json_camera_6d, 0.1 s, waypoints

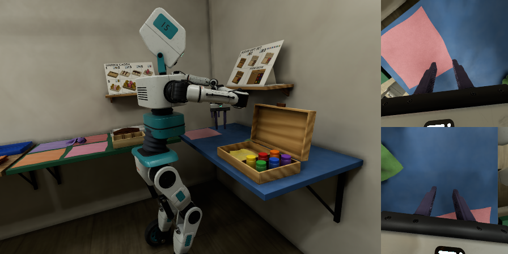R 209 2 1356, 7 97 24, -100 7 2, 44. L 200 -89 1569, 7 97 23, 100 -7 -2, 43. Base. Camera 1234, -8 -97 -23
{"right": {"position": [0.209, 0.002, 1.356], "rotation": [-0.003, 0.238, -0.971, -0.997, 0.070, 0.021], "gripper": 0.044}, "left": {"position": [0.200, -0.089, 1.569], "rotation": [0.005, -0.232, 0.973, 0.997, -0.071, -0.022], "gripper": 0.043}, "base": [0.000, 0.000, 0.000]}

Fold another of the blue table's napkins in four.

{"right": {"position": [0.209, 0.002, 1.357], "rotation": [0.003, 0.234, -0.972, -0.998, 0.069, 0.013], "gripper": 0.044}, "left": {"position": [0.199, -0.090, 1.569], "rotation": [-0.002, -0.234, 0.972, 0.997, -0.074, -0.015], "gripper": 0.043}, "base": [0.000, 0.000, 0.137]}
